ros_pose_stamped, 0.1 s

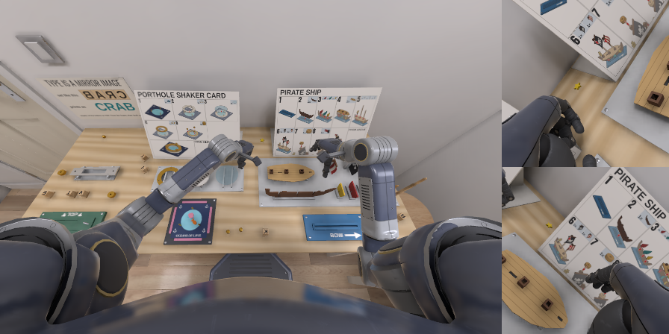R 452 -259 142, 0 0 -100, 98 18 0, 96, tips 15 -12 123, 21 106 124, 4 106 125, -13 107 122, -28 104 102. L 507 18 64, 0 1 -100, -90 44 0, 18, tips 17 -24 107, 17 -70 108, 6 -43 74, -10 -40 66, -21 -39 60. Base. Head 0 58. Camera 102 -4 667, 53 0 -85, 0 -100 0
right_pose: {position: {x: 0.4519, y: -0.2592, z: 0.1420}, orientation: {x: -0.641, y: -0.768, z: 0.000, w: 0.001}}
right_gripper: {position: 0.0960}
right_thumb: {thumb_x: 0.0150, thumb_y: -0.0120, thumb_z: 0.1231}
right_index: {index_x: 0.0211, index_y: 0.1056, index_z: 0.1242}
right_middle: {middle_x: 0.0040, middle_y: 0.1063, middle_z: 0.1253}
right_ring: {ring_x: -0.0125, ring_y: 0.1067, ring_z: 0.1216}
right_little: {little_x: -0.0281, little_y: 0.1044, little_z: 0.1022}
left_pose: {position: {x: 0.5067, y: 0.0178, z: 0.0641}, orientation: {x: -0.530, y: 0.848, z: 0.003, w: 0.001}}
left_gripper: {position: 0.0177}
left_thumb: {thumb_x: 0.0171, thumb_y: -0.0239, thumb_z: 0.1067}
left_index: {index_x: 0.0168, index_y: -0.0700, index_z: 0.1080}
left_middle: {middle_x: 0.0065, middle_y: -0.0432, middle_z: 0.0739}
left_ring: {ring_x: -0.0096, ring_y: -0.0402, ring_z: 0.0659}
left_little: {little_x: -0.0214, little_y: -0.0391, little_z: 0.0597}
base: {forward: 0.0000, left: 0.0000, turn_left: 0.000}
head: {pan: -0.002, tilt: 1.013}

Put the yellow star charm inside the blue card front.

right_pose: {position: {x: 0.4519, y: -0.2582, z: 0.1424}, orientation: {x: -0.640, y: -0.768, z: 0.001, w: 0.000}}
left_pose: {position: {x: 0.5066, y: 0.0188, z: 0.0640}, orientation: {x: -0.530, y: 0.848, z: 0.002, w: 0.000}}
left_gripper: {position: 0.0181}
left_thumb: {thumb_x: 0.0166, thumb_y: -0.0233, thumb_z: 0.1068}
left_index: {index_x: 0.0164, index_y: -0.0700, index_z: 0.1079}
left_middle: {middle_x: 0.0065, middle_y: -0.0436, middle_z: 0.0732}
left_ring: {ring_x: -0.0097, ring_y: -0.0402, ring_z: 0.0660}
left_little: {little_x: -0.0212, little_y: -0.0391, little_z: 0.0597}
base: {forward: 0.0009, left: -0.0312, turn_left: 0.000}
